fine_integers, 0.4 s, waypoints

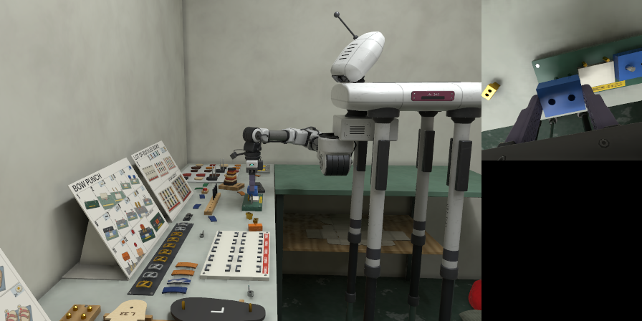R 567 -114 96, 0 0 -100, 0 -100 0, 53. Base. Camera 481 1518 516, 8 -98 -18, -100 -8 -1
56710,-11421,9591,-31385,46,-24,5322,0,0,0

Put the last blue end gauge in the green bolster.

56942,-11803,8991,-31386,50,-26,4327,8,13,0
